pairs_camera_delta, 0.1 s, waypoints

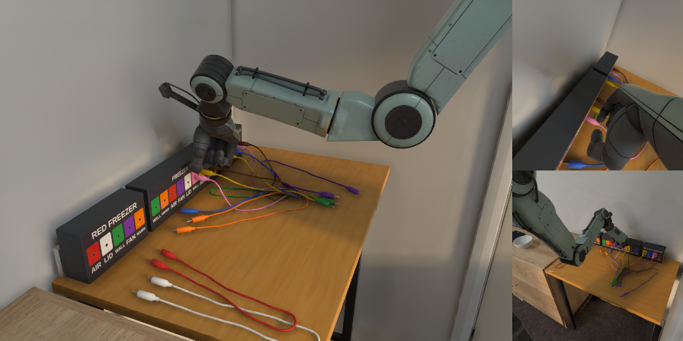R -124 3 998, -30 90 32, 34 -21 92, 7, tips 22 38 128, 24 75 130, 8 53 89, -13 48 80. Camera 494, 0 -91 -41

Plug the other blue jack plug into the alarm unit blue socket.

position x=-6 y=+16 z=-16 rotation rx=+3.2 ry=-1.1 rz=-1.4 thumb thumb_x=+0 thumb_y=+0 thumb_z=+0 index index_x=+0 index_y=+0 index_z=-1 middle middle_x=+0 middle_y=-1 middle_z=-1 ring ring_x=+0 ring_y=+0 ring_z=+0
